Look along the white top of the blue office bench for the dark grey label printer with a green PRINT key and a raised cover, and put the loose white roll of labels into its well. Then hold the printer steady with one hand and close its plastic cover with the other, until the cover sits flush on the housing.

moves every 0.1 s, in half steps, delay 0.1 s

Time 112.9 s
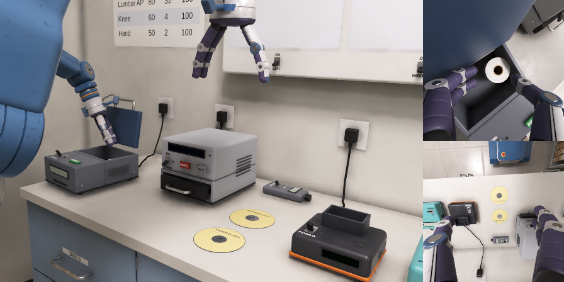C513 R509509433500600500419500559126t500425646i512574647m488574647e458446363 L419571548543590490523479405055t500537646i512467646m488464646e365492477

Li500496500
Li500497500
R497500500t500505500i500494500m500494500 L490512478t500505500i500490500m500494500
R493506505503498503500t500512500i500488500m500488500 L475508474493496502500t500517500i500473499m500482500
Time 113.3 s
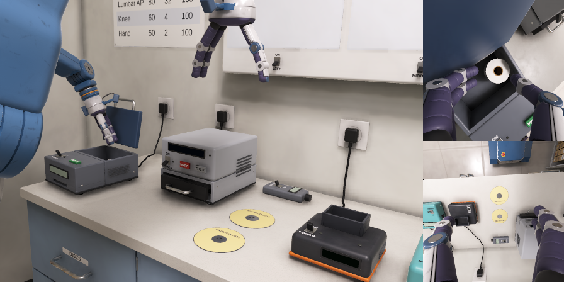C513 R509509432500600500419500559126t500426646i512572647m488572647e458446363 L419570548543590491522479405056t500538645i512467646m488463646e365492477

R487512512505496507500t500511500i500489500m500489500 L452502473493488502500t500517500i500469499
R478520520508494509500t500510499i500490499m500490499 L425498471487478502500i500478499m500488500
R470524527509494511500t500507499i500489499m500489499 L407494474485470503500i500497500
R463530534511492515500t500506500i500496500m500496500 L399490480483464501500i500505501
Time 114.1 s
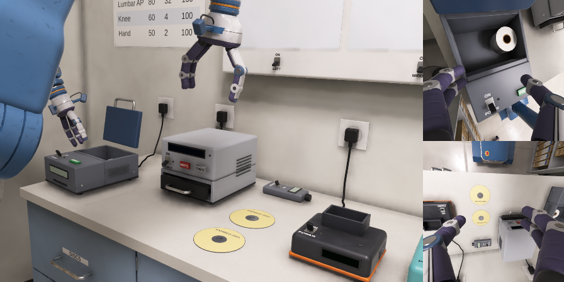C513 R498520445482598512416479550092t500443646i512552647m488552647e458449370 L392570541547588491554464424092t500555646i512446647m488446647e336482474

R458538540514490517500t500508500i500495500m500495500 L438528477483466499500
R458538540514490517500t500498499i500506500m500506500 L455536472486470498500
R458540543517492517500 L472536471487476500500
R459540542517492517500 L492524469492486501500
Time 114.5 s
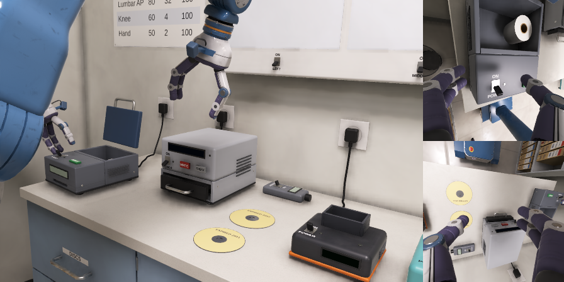C513 R489528455469593519416464541084t500448646i512549647m488549647e459452376 L383577537550586493569455443092t500555646i512446646m488446647e325485472

R461540540517492517500 L508508465
R459540542517492517500 L515496463
R458538540517492517500 L517494462
R458536538517492517500 L515496460
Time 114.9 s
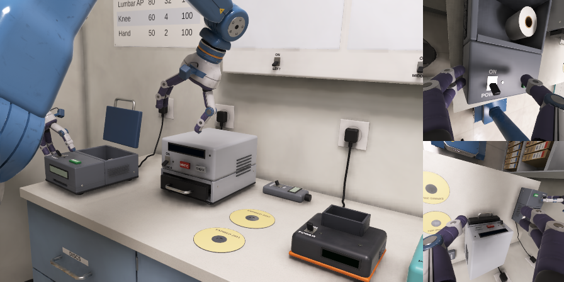C513 R480538466455585528420448530089t500446645i512552647m488552647e460457383 L386579532550586493571454446098t500555646i512442646m488439645e323483471

R462536536515492516500 L518498457i500504501m500508501
R468532528515494513500 L520498454i500509502m500513502
R475526521512496510500 L523500451i500513502m500517503
R481518513509498508500 L523500451i500517503m500521504
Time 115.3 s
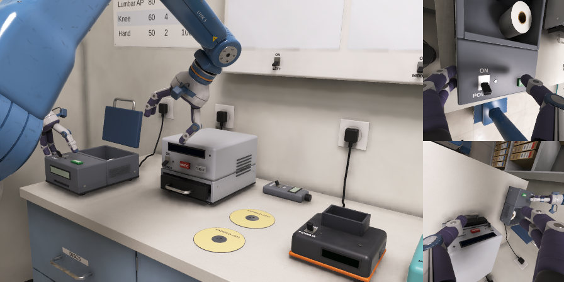C513 R473544473447578533424439522089t500446645i512552647m488552647e461462389 L390579527550587494571456446105t500555645i512434644m488433644e323480469

R488510508506498505500 L521500457i500519503m500523504
R495504503 L513500469i500521503m500524503
R498500499503500503500 Li500521503m500524503
Li500519502m500522501
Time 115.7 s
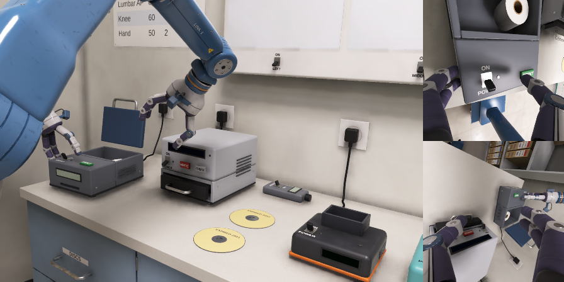C513 R471546475445575535425436519089t500446645i512552647m488552647e461464390 L394579522550587493572455447095t500555645i512443646m488444646e324479469

Li500517502
hold
Li500511501m500512500
R501498493 Li500509500m500509500
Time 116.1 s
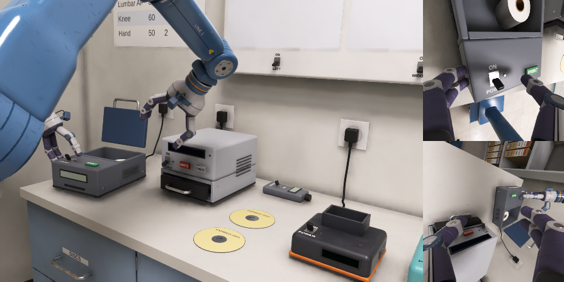C513 R471546475444575536426436519089t500446645i512552647m488552647e461464390 L394579522550586493571454447086t500555646i512451647m488453647e324479469

R499498492 Li500507500m500506500
Li500505500m500504500
Li500503500m500502500
R497498495 Li500502500m500500501
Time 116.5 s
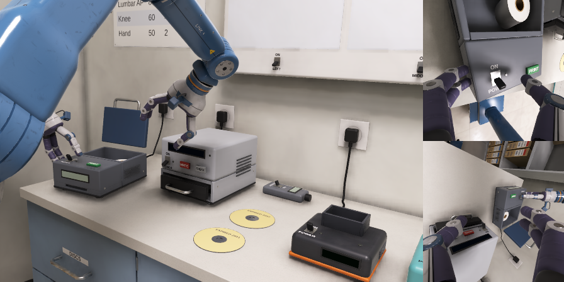C513 R471546475444575536426436519089t500446645i512552647m488552647e461463390 L394579522550586492571454447085t500555646i512452648m488455647e324479469

Li500501500m500498500
L492494494i500499500m500497500
Li500499500m500496500
Li500498499m500494499
Li500498499
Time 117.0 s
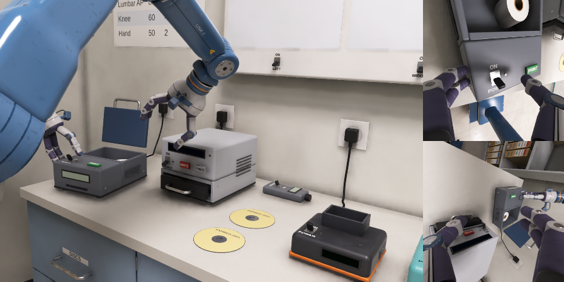C513 R471546475444575536426436519089t500446645i512552647m488552647e461463390 L395579521551586492571454447088t500555646i512450647m488450647e324479469

Li500497499m500496499
Rt500506500i500499500m500499500 Lt500495500i500502500m500502500
R492504504502498501500t500508500i500490500m500490500 L484486500503504503500t500492500i500505500m500505500
R484512513506498505500 L479472509507508504500t500494500
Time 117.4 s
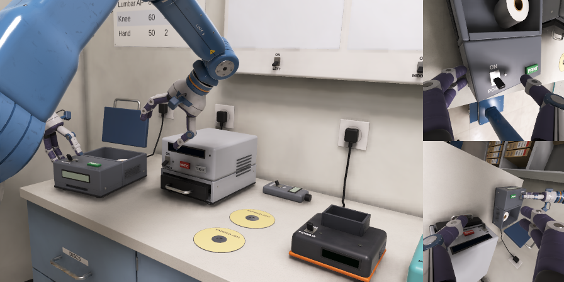C513 R471547475444575536426435518082t500451645i512550647m488550647e461464390 L394578522550586492570454445084t500551646i512451647m488449647e324479469

R475526526511498509500t500502500i500496500m500496500 L487454518512516508500m500505500
R466536537517498511500i500497500m500497500 L500444521519522511500t500499500m500503500
R460546544520498514500 L515438523524524512500t500503500m500501500
R456552549523498517500t500502500 L522436524525526514500t500496500i500506500m500505500
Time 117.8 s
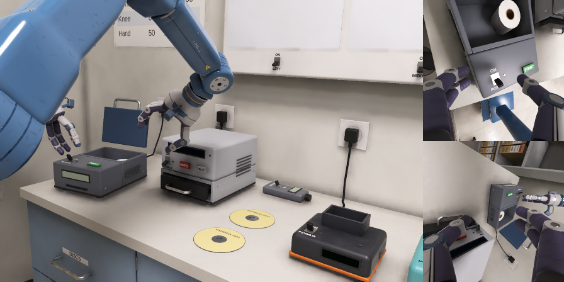C513 R464555484437565543432427509073t500453646i512543647m488543647e461471397 L396567528543590498562469428079t500549646i512454647m488453647e329473466

R454552551525498516500t500504500 L525440524524528512500t500499500i500501500m500501500
R452552551525498516500i500497500m500497500 L525442524524528512500i500499500
R450552550527498518500t500501500i500499500m500499500 L523442525525526511500m500498500
R446554548528500516500t500501500 L523442525527526512500
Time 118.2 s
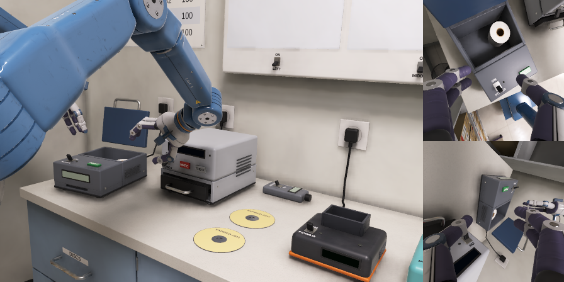C513 R456565495430551550440420497068t500456646i512542647m488542647e462485405 L401556534536593505550486415076t500548646i512454647m488455647e340466463

R447552547528502516500 L523446525527526512500m500499500
R446550546528502516500 L523448525525526514500
R446550546530504515500 L525448526525526514500
R447550544531504513500 L524450528524526512500
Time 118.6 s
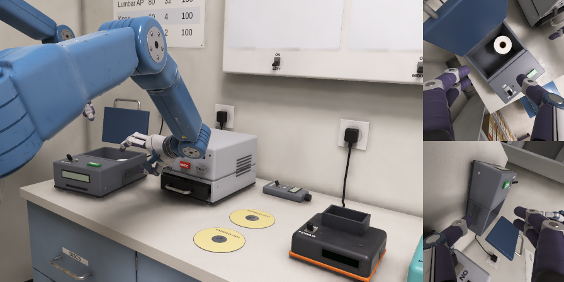C513 R445577507426530560449416480068t500457646i512542647m488542647e462502412 L408544541528594517530508405077t500548646i512454647m488454647e350462460

R451542540528504510500 L524456528524526512500
R455534535525504511500 L524458528525528514500
R461522524519502506500 L525462529525528514500
R465512510510500503500 L524468528524526512500
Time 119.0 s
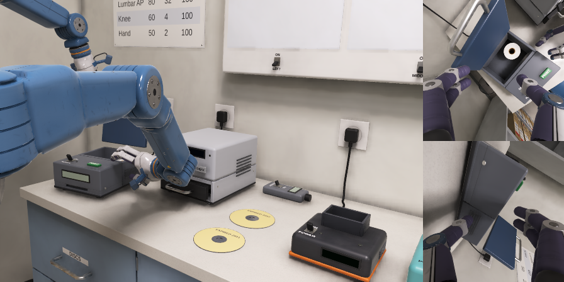C513 R437584515426516565453418467068t500457646i512542647m488542647e460520414 L414536548523593528509527404077t500548646i512454647m488454647e358462458

R466504503506500502500 L525476529524528512500
R467498501 L527484530522528514500
R470496498 L528494535522530514500
R470496495 L528504535521528512500
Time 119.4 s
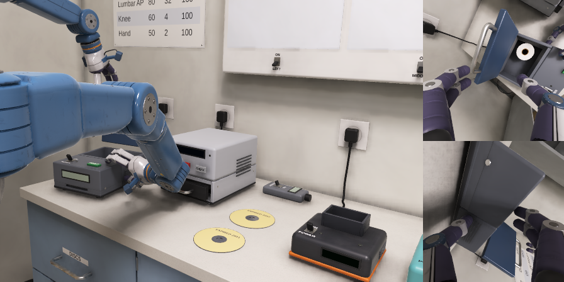C513 R434585518426515566453418466070t500454645i512542647m488542647e458524415 L420534555521591537488540409077t500548646i512454647m488454647e365465459

R469504490 L526514535520528514500
L524520534518528513500
R480516478t500506501 L516524524515522510500
R486526473 L510520513509516508500
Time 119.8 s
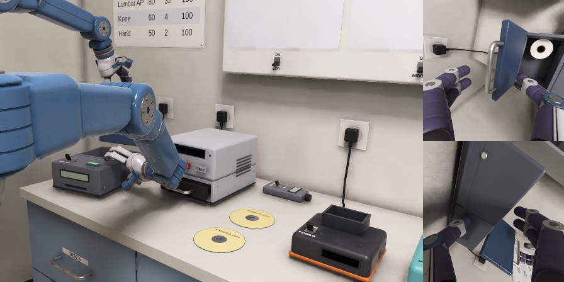C513 R432584520427515566452419465071t500454645i512542647m488542647e457525415 L426537563521588543467548418077t500548646i512454647m488454647e372471463

R489524470t500506501 L502510501506508505500
R489512473t500504500
L492500494
Rt500499499
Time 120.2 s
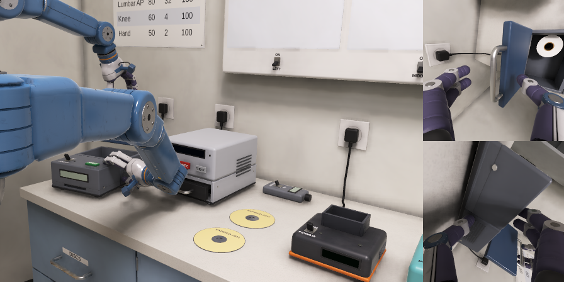C513 R432588518426514566454418466067t500460646i512545647m488542647e458528415 L427538564521587545463550421077t500548646i512454647m488454647e373473464

Rt500498500
Rt500497500i500495499
Ri500494499 L493506489
Ri500493499 L492510488t500495500i500505500m500505500
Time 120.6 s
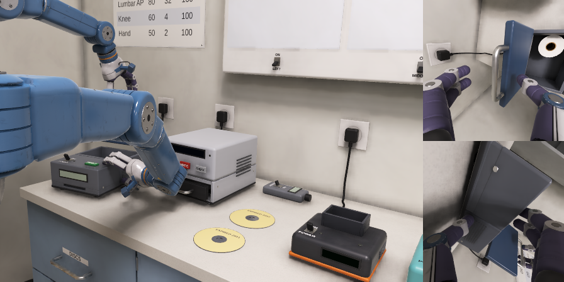C513 R432588518426514566454418466070t500457646i512546647m488542647e458528415 L427538564521587545463550421077t500548646i512454647m488454647e373473464

Ri500492500 L491522489
Ri500491500 L489534491500496500500i500505500m500505500
L490544494t500496500i500505500m500505500
Ri500490499 L490544494500496500500t500496500
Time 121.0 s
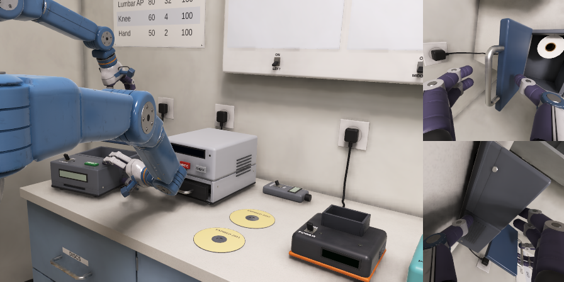C513 R432588518426514566454418466069t500457646i512545647m488542647e458528415 L427546564520587545465549421065t500542646i512460647m488460647e373473464

Ri500490499 L490538494t500499500i500501500m500501500
Ri500489499 L492524494t500493499i500505499m500505499
Ri500489499 L492512494t500499500i500501500m500501500
Ri500489499
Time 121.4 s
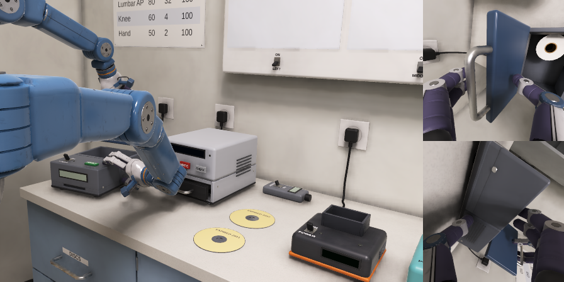C513 R432588518426514566454418466069t500457646i512545646m488542647e458528415 L426550563520587545465549420058t500538645i512463646m488463646e373475465

Ri500488499
Lm500499500
Ri500488499
Ri500487499
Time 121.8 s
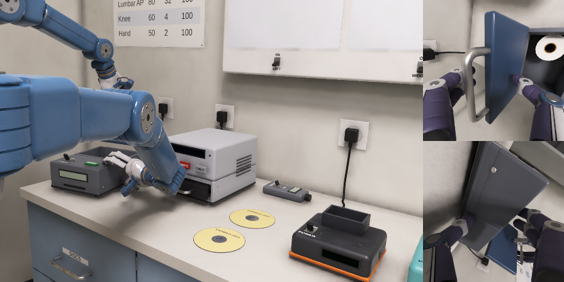C513 R432587518426514566454418466069t500457646i512544647m488542647e458528415 L426550563520587545465549420060t500539646i512462647m488462647e373475465

hold
hold
Ri500487499
hold
